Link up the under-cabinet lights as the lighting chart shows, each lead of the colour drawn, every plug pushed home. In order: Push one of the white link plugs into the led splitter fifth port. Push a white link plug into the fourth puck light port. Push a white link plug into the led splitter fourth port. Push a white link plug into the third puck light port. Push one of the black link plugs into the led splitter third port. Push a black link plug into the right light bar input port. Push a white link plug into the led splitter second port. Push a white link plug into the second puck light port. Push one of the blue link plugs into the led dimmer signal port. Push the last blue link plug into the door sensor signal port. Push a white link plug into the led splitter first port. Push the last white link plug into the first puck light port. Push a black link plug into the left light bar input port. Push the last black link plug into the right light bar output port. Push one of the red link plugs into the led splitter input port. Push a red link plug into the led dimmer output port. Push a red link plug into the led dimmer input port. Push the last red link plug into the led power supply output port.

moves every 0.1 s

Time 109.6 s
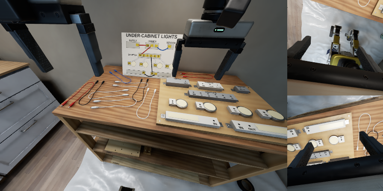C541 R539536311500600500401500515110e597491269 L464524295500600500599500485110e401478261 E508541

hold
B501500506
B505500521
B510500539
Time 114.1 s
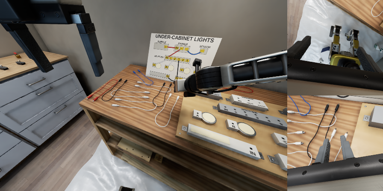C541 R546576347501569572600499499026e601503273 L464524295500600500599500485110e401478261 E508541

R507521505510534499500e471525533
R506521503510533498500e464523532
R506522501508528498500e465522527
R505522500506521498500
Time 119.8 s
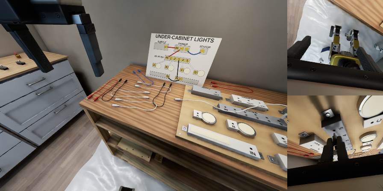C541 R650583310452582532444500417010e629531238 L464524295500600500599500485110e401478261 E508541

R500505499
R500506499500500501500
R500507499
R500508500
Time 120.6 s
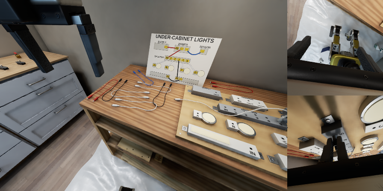C541 R651587309451580534444501417010e629532238 L464525295500600500599500485110e401478261 E508541

R500509499
hold
hold
R500503499
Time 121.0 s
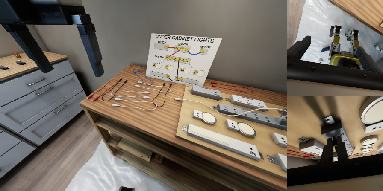C541 R651587309451580534444501417010e629533238 L464525295500600500599500485110e401478261 E508541

R500501500498500499516
R500500500
hold
hold
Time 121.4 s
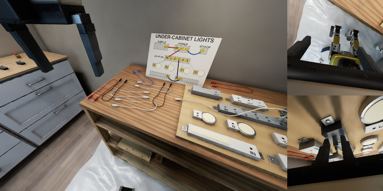C541 R650587309452581533444500417026e629532238 L464524295500600500599500485110e401478261 E508541

hold
hold
R502495499
R504490497
R507482495
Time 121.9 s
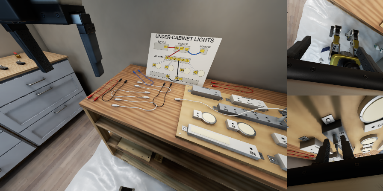C541 R651585309452581532444500417026e629532238 L464524295500600500599500485110e401478261 E508541

R509475494500499500500
R506472494499496499500
R501473496499492497500
R491478499498484495500
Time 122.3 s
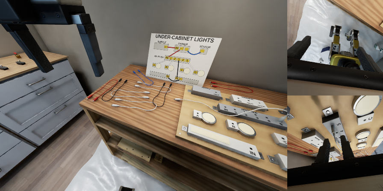C541 R653574306452582529449501414026e629528240 L464524295500600500599500485110e401478261 E508541

R481484503496476492500
R472491509496470490500e492486517
R466496511497466488500
R464499512499465487500
